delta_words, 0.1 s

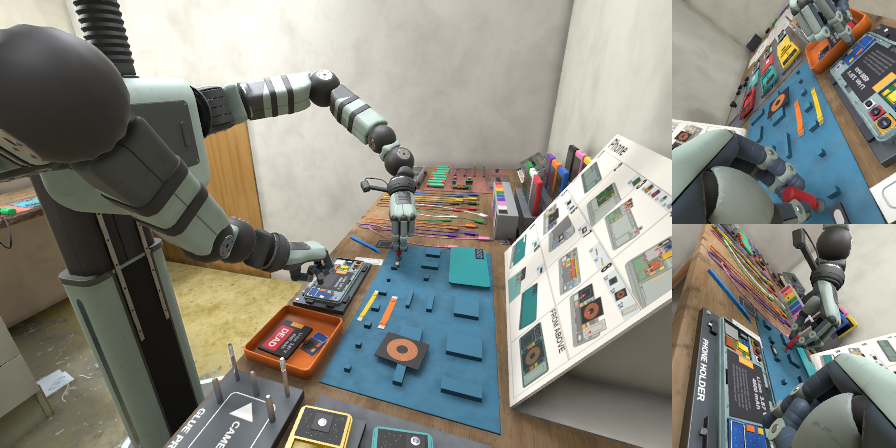R -51 338 548, 27 95 17, 79 -32 51, 0, tips 18 37 68, 15 39 104, 5 36 63, -9 34 56. L 119 328 661, 0 99 -17, 8 17 98, 5, tips 12 -30 104, 19 -48 105, 5 -48 105, -9 -36 47. Base. Camera 381, -2 38 93, 100 6 0

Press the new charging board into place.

R left 5 down 16 near 10 tipaway 0t500500500i500500500m500500500r500500501 L right 0 close 5t501492497i499506498m500503498r500500500 B500500500
